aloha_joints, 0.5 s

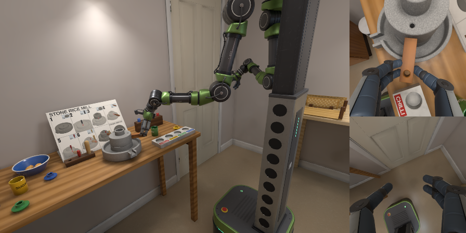R joints 38 -18 131 48 -96 74, 410 -346 249, 47 -17 -87, -34 -94 -1, 64, tips 0 -41 145, 12 40 147, -12 40 146. L joints 42 5 87 28 -61 97, 472 563 107, 9 40 -91, 91 -41 -9, 19, tips 0 18 145, 12 -19 146, -12 -18 146. Torso joints 810. Base. Camera -368 1048 511, 71 -63 -31, -68 -73 -6
[0.742, 0.090, 1.518, 0.486, -1.065, 1.685, 0.15, 0.000, 0.018, 0.145, 0.012, -0.019, 0.146, -0.012, -0.018, 0.146, 0.660, -0.310, 2.281, 0.830, -1.671, 1.289, 0.50, 0.000, -0.041, 0.145, 0.012, 0.040, 0.147, -0.012, 0.040, 0.146, 0.810, 0.000, 0.000, 0.000]

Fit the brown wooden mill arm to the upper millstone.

[0.553, 0.200, 1.378, 0.072, -0.860, 2.362, 0.03, 0.000, -0.011, 0.131, 0.012, 0.008, 0.134, -0.012, 0.009, 0.134, 0.660, -0.309, 2.280, 0.830, -1.670, 1.289, 0.51, 0.000, -0.041, 0.145, 0.012, 0.040, 0.147, -0.012, 0.040, 0.146, 0.810, 0.000, 0.000, 0.000]
